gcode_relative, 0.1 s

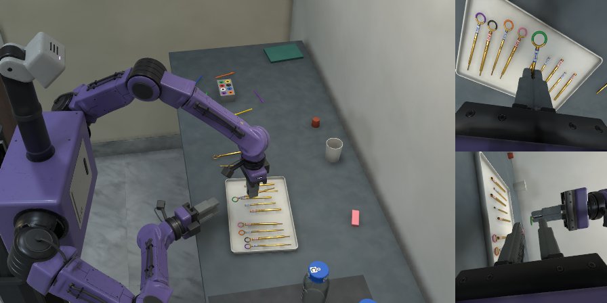R 470 91 100, 82 57 0, 0 0 100, 25. L 587 137 110, 1 0 -100, -33 94 -1, 4. Camera 491 -1011 1364, 1 73 -69, 100 -2 0

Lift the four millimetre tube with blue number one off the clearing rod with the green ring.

T2 G91 G1 X-9.0 Y2.3 Z0.1 A0.2 B0.1 C3.9 S0.0
